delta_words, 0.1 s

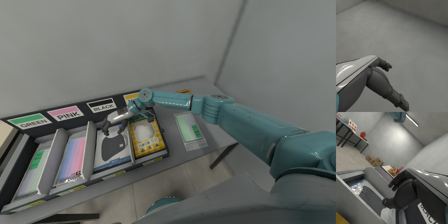R -247 438 272, -44 87 -23, -77 -50 -40, 34, tips 15 22 125, 21 71 125, 4 71 125. L -332 -197 -40, 19 -24 95, 96 24 -13, 96, tips 15 12 123, 21 -106 124, 4 -106 125. Base. Head -20 48. Camera 555, 0 74 67, 100 0 0

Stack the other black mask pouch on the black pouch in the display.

R right 8 up 2 away 3 close 1t500500500i500500500m500500500 L right 0m500500500 B500500500 E500500
